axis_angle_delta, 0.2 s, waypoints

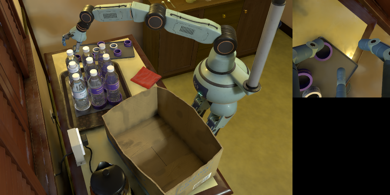R 711 -422 88, 44 -25 -86, -7 -97 25, 67, tips 0 -42 147, 36 21 147, -36 21 146. Base. Camera 847 907 1021, -28 -62 -73, -91 41 0

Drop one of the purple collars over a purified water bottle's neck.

position: -0.1 0.3 -1.0; gripper: 6.7; thumb: 0.0 -0.1 0.0; index: 0.0 0.0 0.0; middle: 0.0 0.0 0.0
base: 0.0 0.0 0.0
